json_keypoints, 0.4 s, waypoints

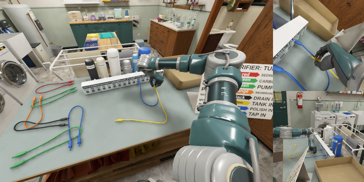R 487 -474 925, 9 1 -100, -32 -95 -4, 9, tips 15 36 123, 23 59 125, 6 59 124, -10 43 56, -22 42 51. Base. Head -36 43. Camera 119 -54 1379, 59 -43 -68, -59 -81 0
{"arm": {"points": [476.6, -475.5, 1044.9, 491.4, -460.2, 926.0, 482.3, -487.2, 924.8], "thumb": [15.3, 35.8, 123.3], "index": [23.5, 59.4, 125.2], "middle": [5.5, 59.3, 123.7], "ring": [-10.3, 42.8, 55.6], "little": [-21.8, 41.6, 50.7]}, "base": [0.0, 0.0, 0.000], "head": [-0.627, 0.749]}

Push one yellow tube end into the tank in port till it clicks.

{"arm": {"points": [535.2, -494.4, 1022.0, 549.1, -482.9, 903.0, 542.7, -501.8, 902.1], "thumb": [17.4, 50.1, 118.1], "index": [22.2, 52.0, 122.6], "middle": [5.8, 52.5, 120.9], "ring": [-10.7, 42.4, 56.0], "little": [-21.3, 41.2, 51.3]}, "base": [0.0, 1.0, 0.000]}
